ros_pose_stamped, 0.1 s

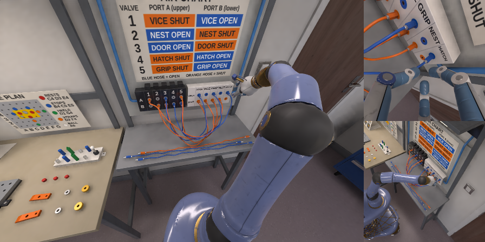R 583 -275 290, 72 3 -69, 38 -86 35, 19, tips 0 -18 146, 15 9 147, -16 9 146. Base. Head -10 41. Camera 23 136 617, 74 -13 -66, -18 -98 0
pose: {position: {x: 0.5830, y: -0.2751, z: 0.2895}, orientation: {x: 0.884, y: 0.252, z: 0.383, w: 0.091}}
gripper: {position: 0.0195}
thumb: {thumb_x: 0.0000, thumb_y: -0.0177, thumb_z: 0.1465}
index: {index_x: 0.0151, index_y: 0.0088, index_z: 0.1468}
middle: {middle_x: -0.0155, middle_y: 0.0092, middle_z: 0.1465}
base: {forward: 0.0000, left: 0.0000, turn_left: 0.000}
head: {pan: -0.176, tilt: 0.717}

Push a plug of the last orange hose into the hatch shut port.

pose: {position: {x: 0.5830, y: -0.2753, z: 0.2895}, orientation: {x: 0.887, y: 0.248, z: 0.379, w: 0.091}}
gripper: {position: 0.0208}
thumb: {thumb_x: 0.0000, thumb_y: -0.0186, thumb_z: 0.1467}
index: {index_x: 0.0161, index_y: 0.0098, index_z: 0.1468}
middle: {middle_x: -0.0159, middle_y: 0.0091, middle_z: 0.1461}
base: {forward: 0.0002, left: 0.0000, turn_left: 0.000}
